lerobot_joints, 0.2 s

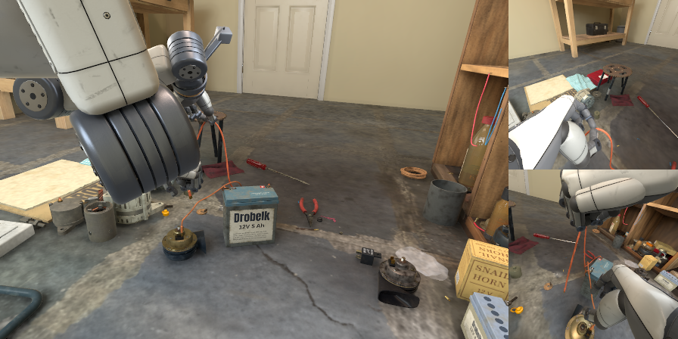R joints 18 10 -98 96 -33 -77 115, 253 115 158, 16 35 -92, 99 -7 15, 14, tips 15 26 124, 15 67 126, 6 44 74, -10 40 66, -21 39 60. L joints -8 0 -33 118 -59 -115 133, 331 189 276, 54 22 -81, 37 -93 -1, 0, tips 18 -37 106, 20 -51 107, 7 -45 63, -10 -43 56, -22 -42 51. Torso joints 21. Camera 116 -474 441, 43 83 -37, 89 -44 4
{"right_j1.pos": 18.0, "right_j2.pos": 10.5, "right_j3.pos": -97.9, "right_j4.pos": 96.4, "right_j5.pos": -33.3, "right_j6.pos": -77.0, "right_j7.pos": 114.8, "right_grip.pos": 15, "right_thumb_x.pos": 15.2, "right_thumb_y.pos": 26.4, "right_thumb_z.pos": 124.2, "right_index_x.pos": 15.0, "right_index_y.pos": 67.3, "right_index_z.pos": 125.6, "right_middle_x.pos": 6.3, "right_middle_y.pos": 43.7, "right_middle_z.pos": 74.5, "right_ring_x.pos": -9.8, "right_ring_y.pos": 40.2, "right_ring_z.pos": 66.2, "right_little_x.pos": -21.4, "right_little_y.pos": 39.2, "right_little_z.pos": 59.9, "left_j1.pos": -7.8, "left_j2.pos": 0.2, "left_j3.pos": -33.0, "left_j4.pos": 117.5, "left_j5.pos": -58.7, "left_j6.pos": -114.7, "left_j7.pos": 132.8, "left_grip.pos": 0, "left_thumb_x.pos": 18.0, "left_thumb_y.pos": -37.5, "left_thumb_z.pos": 105.9, "left_index_x.pos": 19.9, "left_index_y.pos": -50.8, "left_index_z.pos": 107.4, "left_middle_x.pos": 6.7, "left_middle_y.pos": -44.8, "left_middle_z.pos": 62.7, "left_ring_x.pos": -10.2, "left_ring_y.pos": -42.8, "left_ring_z.pos": 55.7, "left_little_x.pos": -21.9, "left_little_y.pos": -41.9, "left_little_z.pos": 50.7, "t1.pos": 20.6}

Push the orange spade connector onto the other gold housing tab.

{"right_j1.pos": 18.7, "right_j2.pos": 4.7, "right_j3.pos": -97.7, "right_j4.pos": 87.7, "right_j5.pos": -32.2, "right_j6.pos": -75.6, "right_j7.pos": 116.2, "right_grip.pos": 8, "right_thumb_x.pos": 15.2, "right_thumb_y.pos": 31.4, "right_thumb_z.pos": 123.2, "right_index_x.pos": 15.0, "right_index_y.pos": 62.3, "right_index_z.pos": 124.6, "right_middle_x.pos": 6.5, "right_middle_y.pos": 43.7, "right_middle_z.pos": 74.3, "right_ring_x.pos": -9.8, "right_ring_y.pos": 40.2, "right_ring_z.pos": 65.2, "right_little_x.pos": -21.4, "right_little_y.pos": 39.2, "right_little_z.pos": 58.9, "left_j1.pos": -7.8, "left_j2.pos": 0.2, "left_j3.pos": -33.0, "left_j4.pos": 117.4, "left_j5.pos": -58.6, "left_j6.pos": -114.6, "left_j7.pos": 132.9, "left_grip.pos": 0, "left_thumb_x.pos": 18.9, "left_thumb_y.pos": -43.5, "left_thumb_z.pos": 102.7, "left_index_x.pos": 20.5, "left_index_y.pos": -45.3, "left_index_z.pos": 104.2, "left_middle_x.pos": 6.7, "left_middle_y.pos": -44.6, "left_middle_z.pos": 63.3, "left_ring_x.pos": -10.2, "left_ring_y.pos": -42.6, "left_ring_z.pos": 55.8, "left_little_x.pos": -21.4, "left_little_y.pos": -41.4, "left_little_z.pos": 50.6, "t1.pos": 21.1}
